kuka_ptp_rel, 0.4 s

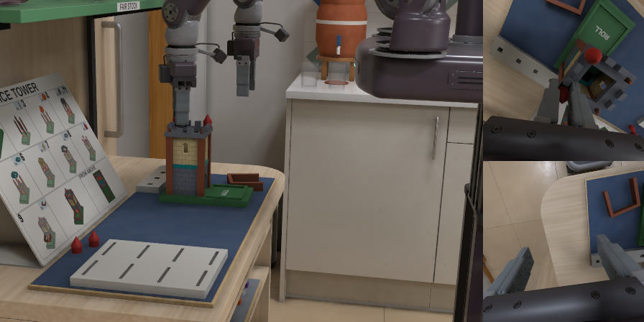R joints 10 14 50 86 0 30 -12, 419 -256 209, 0 0 -100, -3 100 0, 94. L joints -24 51 21 65 0 43 49, 516 -14 174, 1 0 -100, -42 91 -1, 17. Torso joints 894. Base. Camera 112 1452 467, 18 -95 -25, -98 -19 2

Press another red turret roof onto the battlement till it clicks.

R: PTP_REL {A1 -0.04, A2 0.28, A3 -0.15, A4 -0.30, A5 -0.02, A6 0.25, A7 0.05}
L: PTP_REL {A1 0.19, A2 0.75, A3 0.00, A4 -0.49, A5 0.39, A6 -0.25, A7 -0.48}
L: GRIP(0.2)
